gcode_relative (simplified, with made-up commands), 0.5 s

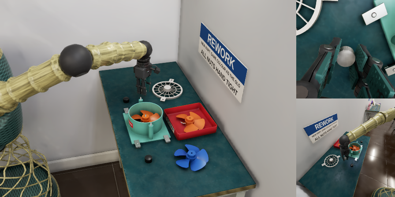R 806 -174 74, 0 0 -100, -78 -62 0, 26. Camera 319 -1510 1025, 29 76 -58, 93 -36 0

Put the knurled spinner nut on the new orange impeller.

G91 G1 X-25.6 Y-82.8 Z55.0 A0.1 B0.1 C19.1 S22.1
